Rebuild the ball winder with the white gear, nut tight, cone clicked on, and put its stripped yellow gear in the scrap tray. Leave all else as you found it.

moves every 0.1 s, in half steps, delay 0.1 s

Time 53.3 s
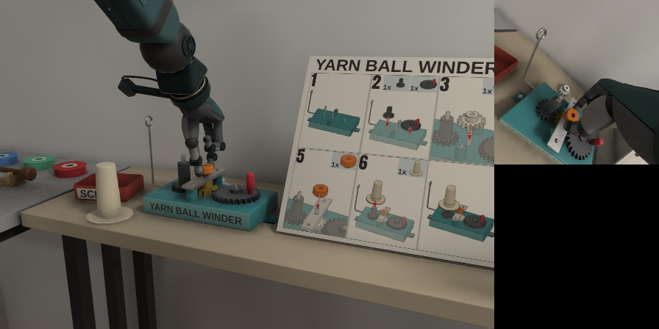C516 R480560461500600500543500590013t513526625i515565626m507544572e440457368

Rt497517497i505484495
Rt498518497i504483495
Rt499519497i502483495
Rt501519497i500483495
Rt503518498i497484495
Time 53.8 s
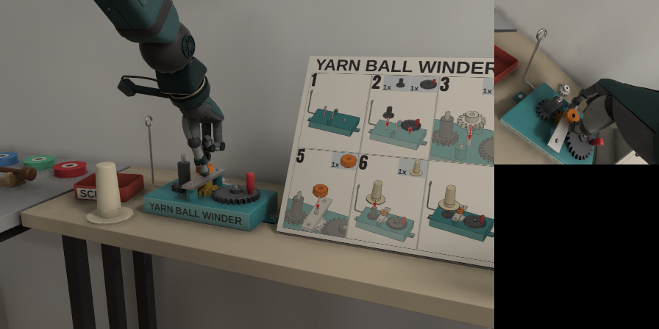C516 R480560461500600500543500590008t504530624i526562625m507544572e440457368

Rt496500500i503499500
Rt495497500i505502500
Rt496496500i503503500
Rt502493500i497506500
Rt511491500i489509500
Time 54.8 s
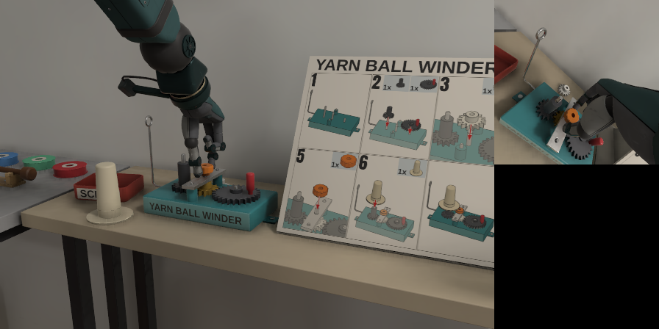C516 R480560461500600500543500590018t516523625i515569625m507544572e440457368

Rt497515497i502484497
Ri503485496
Rt497515496i504485495
Rt497516496i504485495
Rt497517497i504484495
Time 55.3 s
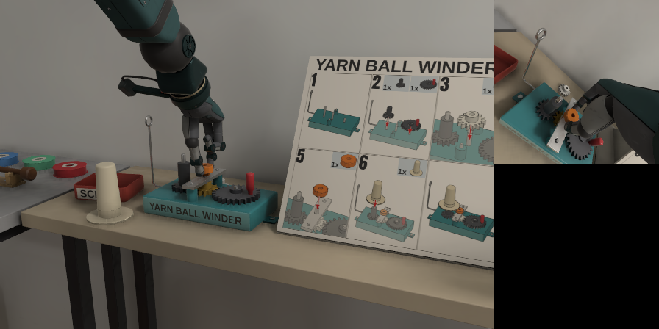C516 R480560461500600500543500590013t512526624i517565626m507544572e440457368

Rt497518497i504484495
Rt498519497i503483495
Rt500519497i501483495
Rt503518498i499483496
Rt496502500i504498500
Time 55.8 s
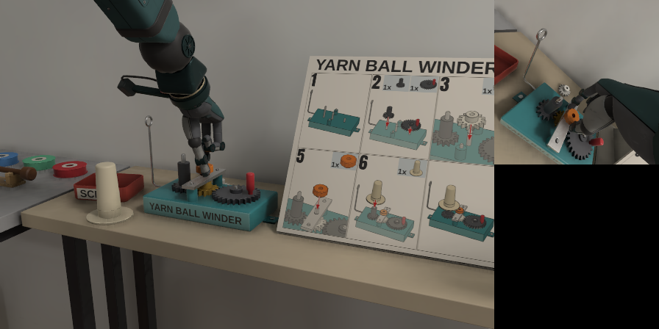C516 R480560461500600500543500590005t502532624i527560625m507544572e440457368

Rt495499500i504501500
Rt495497500i504503500
Rt500495500i500505500
Rt508492500i493508500
Rt516491500i486508500
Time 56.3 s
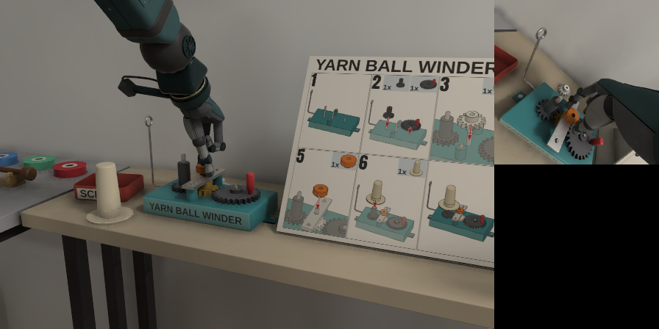C516 R480560461500600500543500590008t496530625i533562626m507544572e440457368

Rt517493500i484506500
Rt512499499i490500499
Rt505508498i496491498
Rt502515497i501484497
Rt501516497i502484497
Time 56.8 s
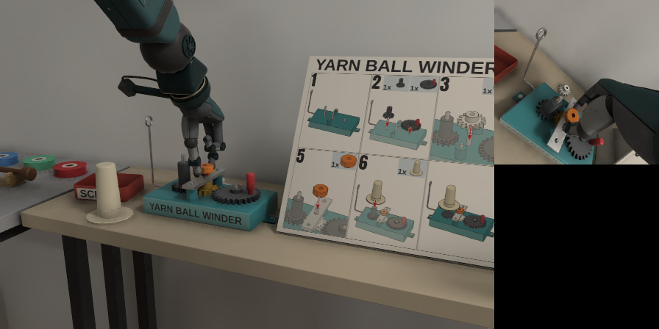C516 R480560461500600500543500590016t516524624i515567625m507544572e440457368

Rt497515497i503485496
Rt496515497i503485496
Rt496515496i504485495
Rt497517496i505484495
Rt497518497i505484495
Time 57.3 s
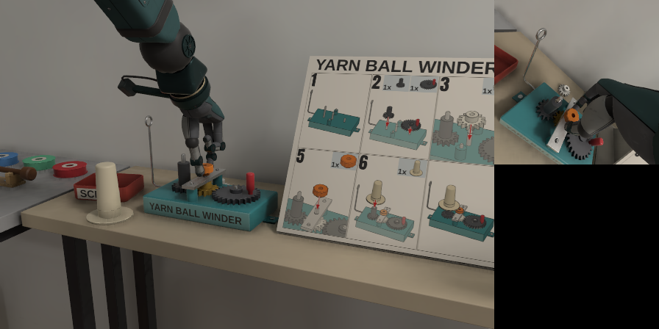C516 R480560461500600500543500590013t512526624i517565626m507544572e440457368

Rt498519497i503483495
Rt500519497i501483495
Rt502518498i499483496
Rt504517498i497484495
Rt496500500i504500500
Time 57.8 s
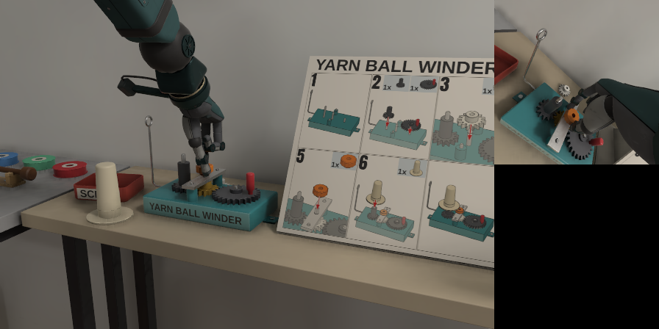C516 R480560461500600500543500590004t501533625i529559626m507544572e440457368

Rt494497500i504503500
Rt497495500i503504500
Rt504493500i496507500
Rt513491500i488508500
Rt517492500i483507500
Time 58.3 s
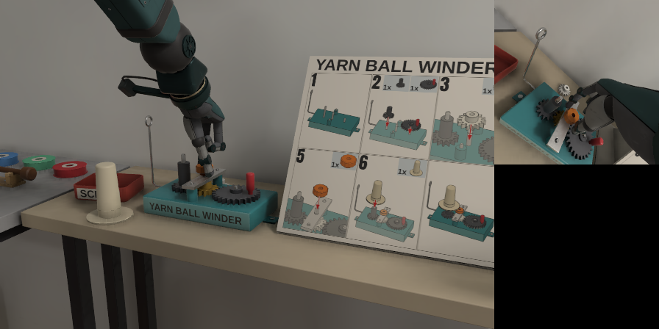C516 R480560461500600500543500590012t500528625i530565626m507544572e440457368

Rt514496500i487503500
Rt508504499i494495499
Rt503513498i500487498
Rt501517496i502483496
Rt497515496i502485496
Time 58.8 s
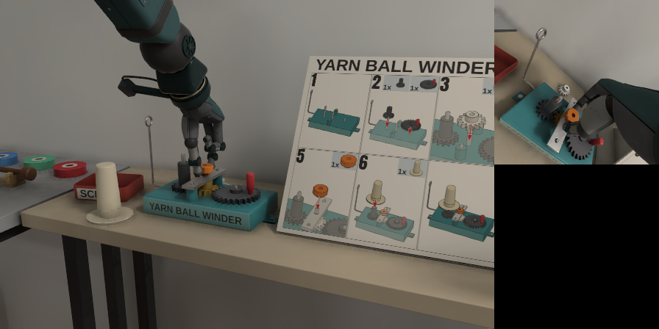C516 R480560461500600500543500590014t516526625i515565625m507544572e440457368

Ri503485496
Rt496515497i504485496
Rt497516496i505484495
Rt496517497i504484495
Rt497518497i503483495
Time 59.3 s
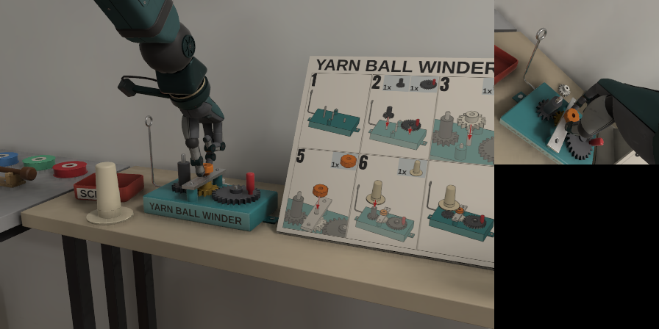C516 R480560461500600500543500590013t511527624i519565626m507544572e440457368

Rt499519497i502483495
Rt501519497i501483495
Rt503518498i499483495
Rt496501500i503498500
Rt495498500i504502500
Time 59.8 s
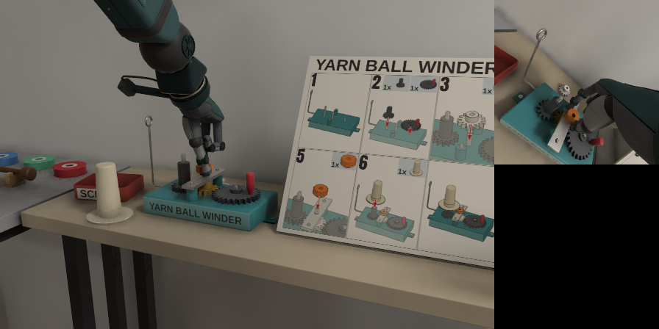C516 R480560461500600500543500590003t501533624i529559625m507544572e440457368

Rt496496500i503504500
Rt501494500i499506500
Rt509491500i491508500
Rt516491500i484508500
Rt516494500i485505500
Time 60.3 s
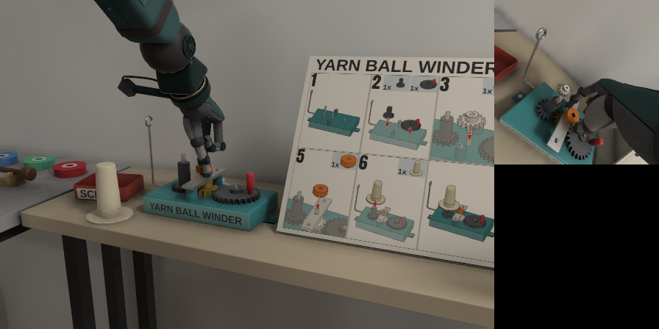C516 R480560461500600500543500590013t500527625i529565625m507544572e440457368

Rt510501500i491498500
Rt505510498i498490498
Rt502517497i502484497
Rt497515496i502484496
Rt497514497i502485496
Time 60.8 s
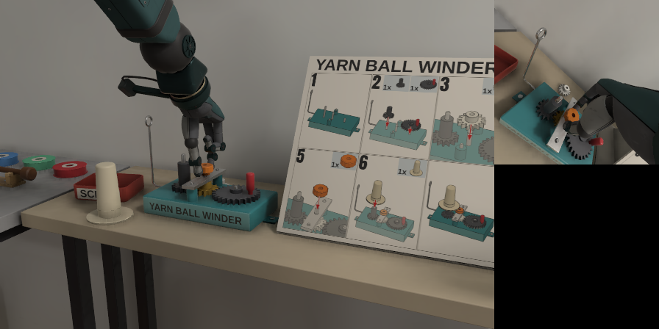C516 R480560461500600500543500590014t516526624i515565625m507544572e440457368

Rt497515497i503485496
Rt497516496i504485495
Rt497517496i505484495
Rt497518497i505484495
Rt498519497i503483495
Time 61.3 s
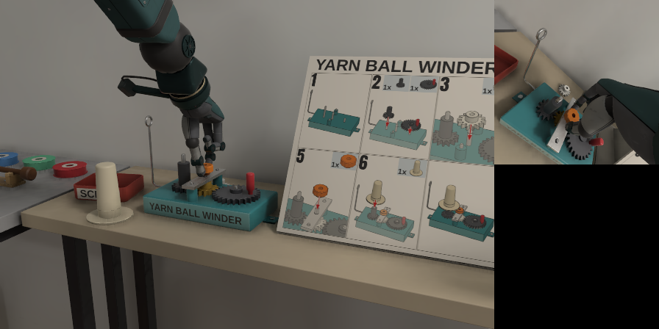C516 R480560461500600500543500590012t509527624i521564625m507544572e440457368

Rt500519497i501483495
Rt502518498i498483496
Rt496502500i503497500
Rt495499500i504500500
Rt495498500i505502500
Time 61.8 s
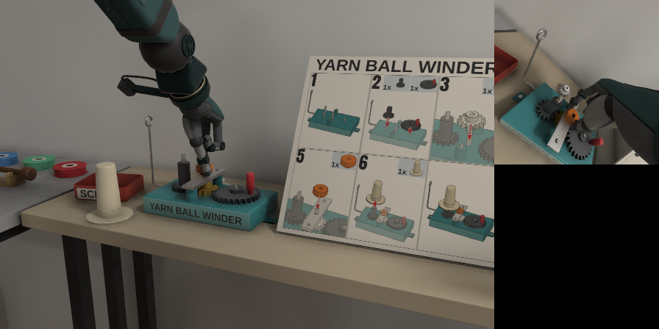C516 R480560461500600500543500590004t501532625i529559626m507544572e440457368

Rt498496500i501504500
Rt506493500i494507500
Rt514491500i486509500
Rt518492500i484507500
Rt513497499i489501499
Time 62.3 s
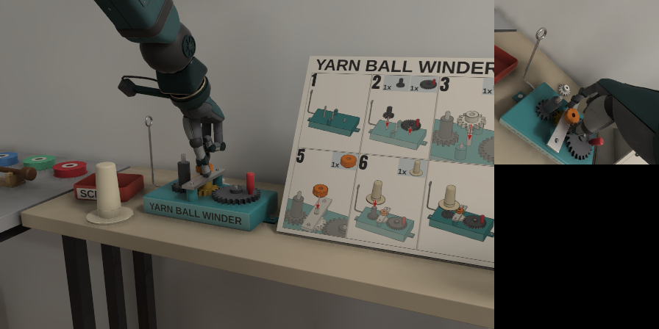C516 R480560461500600500543500590015t504526625i526567626m507544572e440457368

Rt507506499i496493499
Rt502514497i500486497
Rt501517497i502484497
Rt497515497i502485496
Rt496515497i503485496
